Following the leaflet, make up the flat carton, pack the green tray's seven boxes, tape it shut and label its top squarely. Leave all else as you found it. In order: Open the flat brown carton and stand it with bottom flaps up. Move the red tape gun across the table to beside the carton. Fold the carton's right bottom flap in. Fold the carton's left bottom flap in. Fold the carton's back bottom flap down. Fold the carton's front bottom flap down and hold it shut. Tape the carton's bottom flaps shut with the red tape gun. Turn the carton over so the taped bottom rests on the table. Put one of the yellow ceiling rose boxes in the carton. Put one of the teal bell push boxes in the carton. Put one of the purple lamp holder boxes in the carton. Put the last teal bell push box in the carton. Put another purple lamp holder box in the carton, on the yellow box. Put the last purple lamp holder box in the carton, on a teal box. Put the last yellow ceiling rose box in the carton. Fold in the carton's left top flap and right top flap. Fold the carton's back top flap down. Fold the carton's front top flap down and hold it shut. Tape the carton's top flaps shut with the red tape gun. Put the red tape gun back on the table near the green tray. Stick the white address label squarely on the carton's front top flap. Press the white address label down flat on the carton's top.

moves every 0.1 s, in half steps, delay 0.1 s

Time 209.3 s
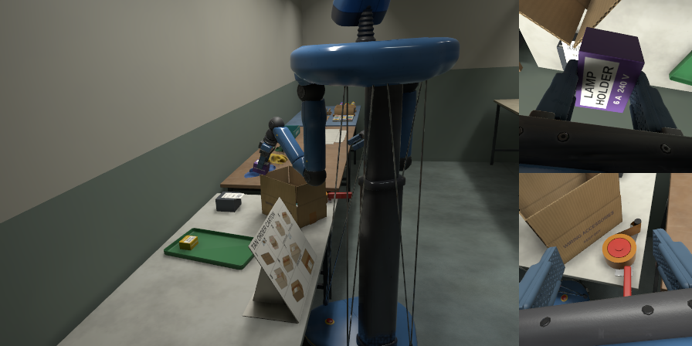C518 R613636760411545496494498600094e656639689 L499644724466590526454508412053e552640655

L597498584503550500500
L597504576504546499500
L594510567504544499500
L587510558503540497500
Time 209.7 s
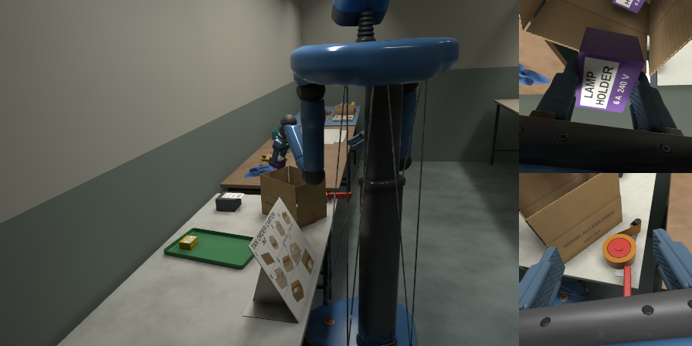C518 R613636760411545496494498600094e656639689 L520644741477590538426509433053e551640657

L554506536503524497500
hold
hold
hold
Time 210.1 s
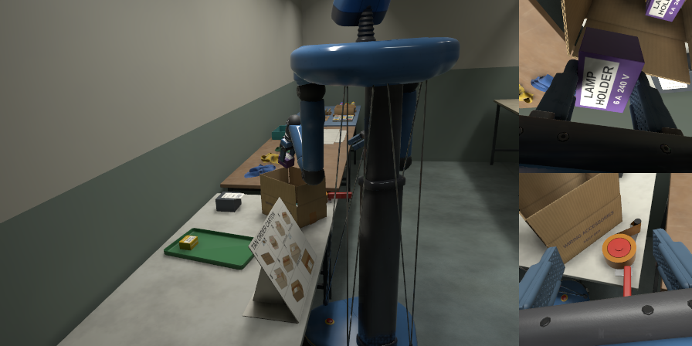C518 R613636760411545495494498600094e656639689 L526645745482589541420511441053e551640658

hold
L501550501491500497500
L500600503483500494500
L497618503480500494500
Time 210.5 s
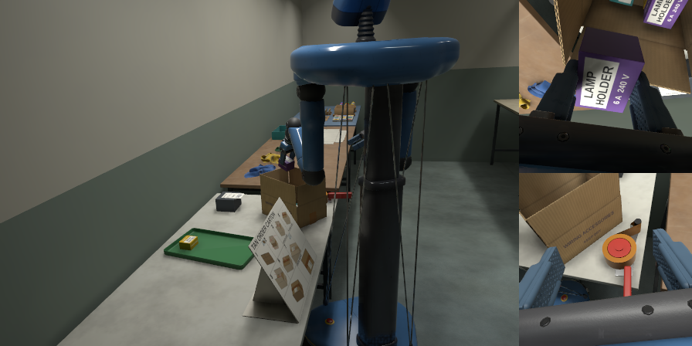C518 R613636760411545496494498600094e656639689 L526656746484592535420509440053e551640656

L497616503480500494500
L499616501480500494500
L499612501480500494500
L500604500483500494500
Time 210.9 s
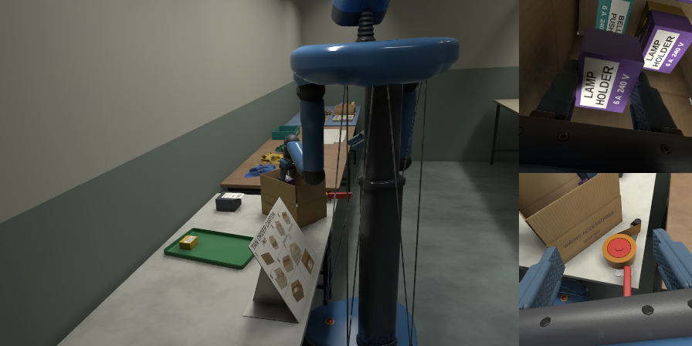C518 R613636760411545496494498600094e656639689 L526682746488597520420503440053e551640658

L499592501487500496500
L500570500491500497500
L500544500497500500511
L500520500
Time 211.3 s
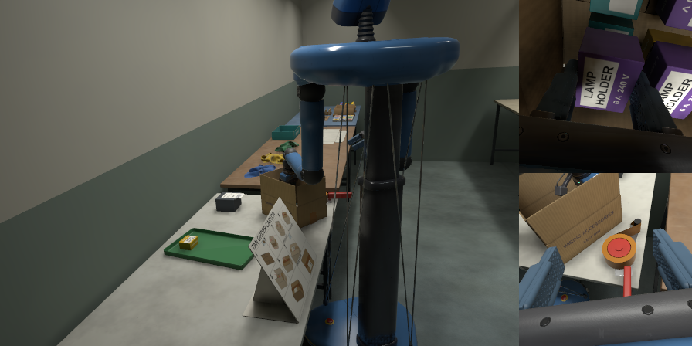C518 R613636760411545496494498600094e656639689 L526698747490599514421500439053e550640661

hold
hold
hold
hold
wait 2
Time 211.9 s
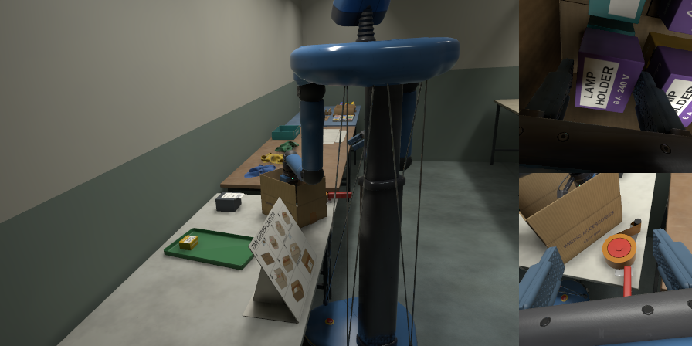C518 R613636760411545495494498600094e656639689 L526699747489598514420500439064e550640661

L501458499
L503412497
L503384497
L503372494
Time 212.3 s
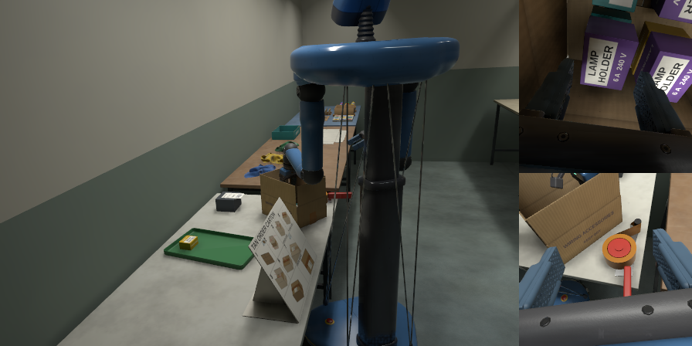C518 R613636760411545495494498600094e656639689 L526683746489598514420500439064e550639661

L501366493507498501500
L493374490514494506515
L457404478514480508500
L419440462513462510500
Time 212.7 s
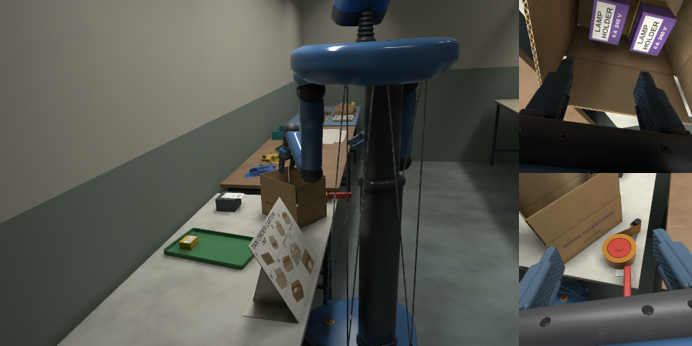C518 R613636760411545495494498600094e656639689 L522657743485596521425503434070e549639663

L389468450511446508500
L375486441509438508500
L372498436504436507500
L375506433501436504500
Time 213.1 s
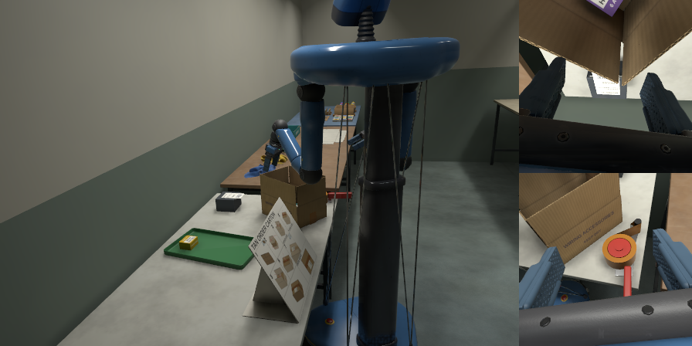C518 R613636760411545496494498600094e656639689 L497653731471594518459505409079e549639662

L378510430497436503500
L379516426496438501500
L382522420497438500500
L385526417497438500500
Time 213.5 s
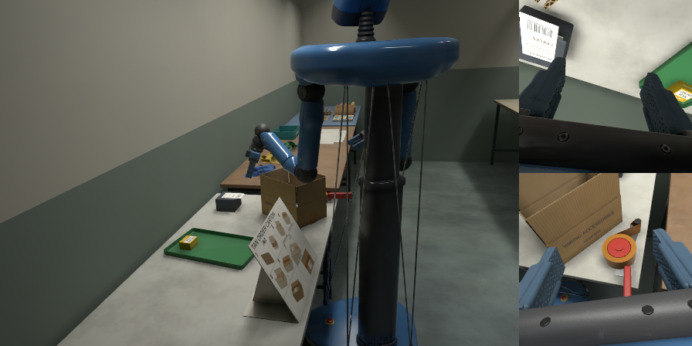C518 R613636760411545496494498600094e656639689 L471656716466594501504503400079e542639666

L391528414496440499500
L395528413496442499500
L396528411496442499500
L398530410496442499500
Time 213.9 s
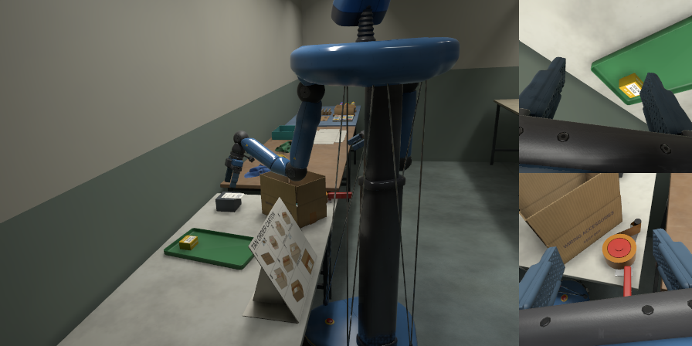C518 R613636760411545496494498600094e656639689 L448663697471594485547500412079e530636670

L399530409497442500500
L401528407499444501500
L405524409499446501500
L409522413497448503500
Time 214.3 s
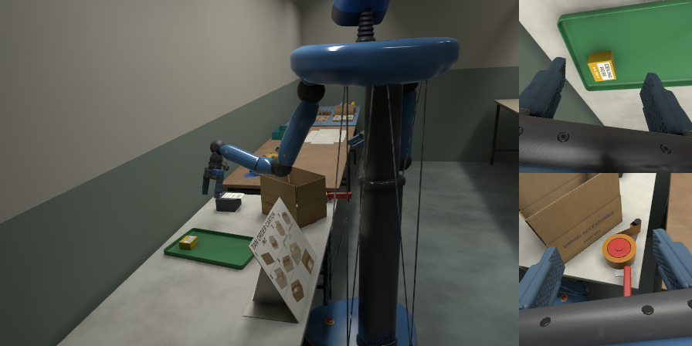C518 R613636760411545496494498600094e656639689 L426669678481594473579498438079e512630670

L416520417499452504500
L426518427500458503500
L456510454500474503500
hold
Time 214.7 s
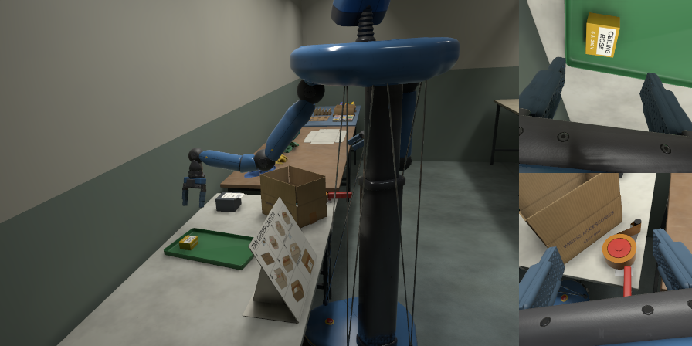C518 R613636760411545496494498600094e656639689 L411672663488594468593499464079e497621668

hold
L501498501
L500500500
R500510500e500510500 L499510499e499508499
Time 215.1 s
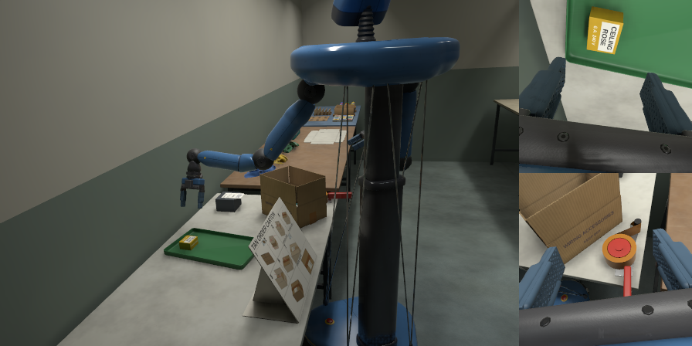C518 R613636760411545495494498600094e656639689 L412672663488594468593500464079e497621668

R499526499e500526500 L499526499e499524499
R499540499e499538499 L500542500e500538500
R500548500e500542497 L501548501e500542500
R501548501e500542497 L501548501e500540500
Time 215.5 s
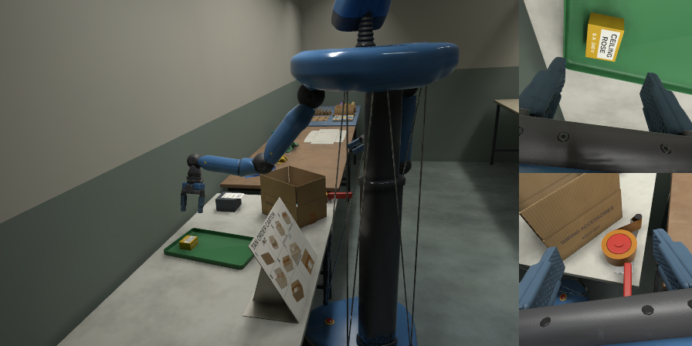C518 R613645760411545495494498600094e656646688 L411681663488594468593500464079e497628668

R501542501e500540500 L500542500e499540499
R500534500e501540501 L500534500e499540499
R499524499e501538504 L500524500e499538499
hold
